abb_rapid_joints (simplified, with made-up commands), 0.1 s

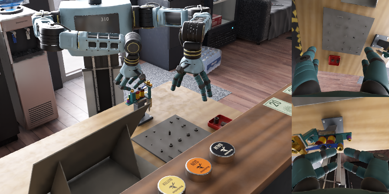R joints 95 -8 -97 80 -73 90 -32, 344 111 976, -18 -10 -98, 48 -88 0, 13, tips 19 -15 109, 19 14 109, -19 14 109, -19 -15 109. L joints 100 48 -91 73 -86 98 -111, 560 318 1059, 0 0 -100, -72 -69 0, 112, tips 18 66 131, 19 -66 131, -19 -66 131, -19 66 131. Torso joints 713. Base. Camera 1593 21 1639, -86 11 -49, 14 99 -3
T_ROB_R: MoveAbsJ [95.4,-8.0,-96.7,79.6,-73.3,89.7,-32.1], v10, fine, tool0;
T_ROB_R: g_MoveTo 13.1;
T_ROB_R: Set_thumb [18.6,-14.8,108.8];
T_ROB_R: Set_index [18.6,14.4,108.8];
T_ROB_R: Set_middle [-18.6,14.4,108.9];
T_ROB_R: Set_ring [-18.6,-14.5,108.9];
T_ROB_L: MoveAbsJ [100.1,47.9,-91.0,73.1,-85.6,97.9,-110.9], v10, fine, tool0;
T_ROB_L: g_MoveTo 111.7;
T_ROB_L: Set_thumb [18.3,65.8,130.8];
T_ROB_L: Set_index [18.6,-66.4,131.2];
T_ROB_L: Set_middle [-18.6,-66.5,131.3];
T_ROB_L: Set_ring [-18.6,66.3,131.0];
Set_torso [713.1];
Set_base [0.0,0.0,0.0];

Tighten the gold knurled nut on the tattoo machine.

T_ROB_R: MoveAbsJ [95.9,-10.2,-96.9,79.2,-78.2,94.2,-67.5], v100, fine, tool0;
T_ROB_R: g_MoveTo 12.8;
T_ROB_R: Set_thumb [18.6,-14.9,108.8];
T_ROB_R: Set_index [18.6,14.5,109.0];
T_ROB_R: Set_middle [-18.6,14.0,108.3];
T_ROB_R: Set_ring [-18.6,-13.9,108.5];
T_ROB_L: Set_thumb [18.3,65.8,131.1];
T_ROB_L: Set_index [18.6,-66.3,131.3];
T_ROB_L: Set_middle [-18.6,-66.4,131.4];
T_ROB_L: Set_ring [-18.6,65.6,131.3];
